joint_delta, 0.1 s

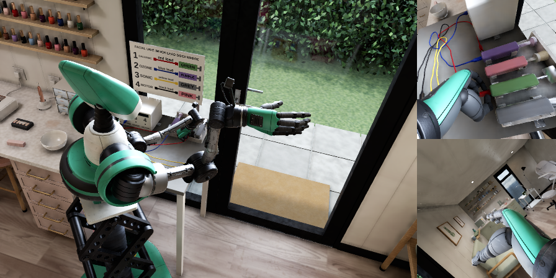R joints 73 -6 16 118 -33 -82 59, 487 -395 705, 100 0 -5, 1 -98 22, 96, tips 15 -12 123, 21 106 124, 4 106 125, -13 107 122, -28 104 102. L joints 29 0 2 78 -25 -110 141, 514 320 36, 41 6 -91, 76 -57 31, 3, tips 19 -36 106, 18 -63 107, 6 -46 62, -10 -43 56, -22 -42 51. Torso joints 331. Base. Camera -165 -1000 1294, 40 65 -65, 88 -48 6

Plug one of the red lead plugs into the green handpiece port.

L499500500501500500500509t500507500i499496500m500502506r500501502l501500500 B500500500
